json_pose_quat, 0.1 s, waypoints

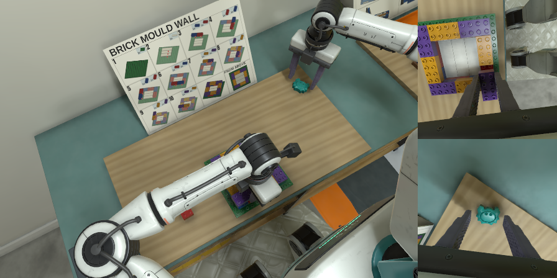R 535 -337 60, -1 0 -100, -95 -32 1, 67. L 331 40 99, 0 1 -100, -100 4 0, 30. Base. Camera 206 196 834, 39 -19 -90, -56 -83 -6
{"right": {"position": [0.535, -0.337, 0.060], "rotation": [0.001, 0.813, -0.583, -0.003], "gripper": 0.067}, "left": {"position": [0.331, 0.040, 0.099], "rotation": [0.002, -0.693, 0.721, 0.003], "gripper": 0.030}, "base": [0.000, 0.000, 0.000]}

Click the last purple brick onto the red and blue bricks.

{"right": {"position": [0.534, -0.336, 0.059], "rotation": [0.001, 0.812, -0.583, -0.001]}, "left": {"position": [0.330, 0.036, 0.094], "rotation": [0.001, -0.681, 0.732, -0.001], "gripper": 0.000}}
